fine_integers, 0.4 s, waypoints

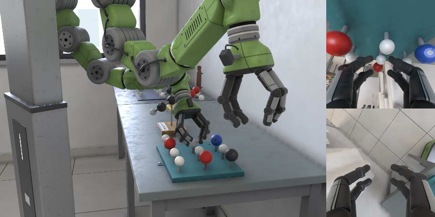R 64 -729 265, -1 -25 -97, -20 95 -24, 46, tips 18 -31 147, 18 31 146, -18 30 146, -18 -30 146. L 279 -369 69, -25 -65 -72, 93 -36 -1, 33, tips 19 24 147, 18 -25 147, -18 -25 147, -18 25 147. Base. Camera -464 -1068 444, 63 73 -26, 76 -65 0
6421,-72882,26509,3028,-30694,3805,4618,1842,-3119,14676,1842,3098,14631,-1842,3024,14611,-1842,-3023,14612,27924,-36855,6861,21217,14679,-8631,3321,1861,2447,14685,1842,-2474,14663,-1842,-2461,14674,-1842,2457,14665,0,0,0

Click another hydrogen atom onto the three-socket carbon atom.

6419,-72844,26533,3029,-30690,3801,4623,1842,-3135,14680,1842,3185,14669,-1842,3093,14568,-1842,-3091,14570,27694,-37306,6212,21154,14664,-8542,3317,1859,2449,14689,1842,-2528,14672,-1842,-2389,14600,-1842,2505,14655,-8,-1,1
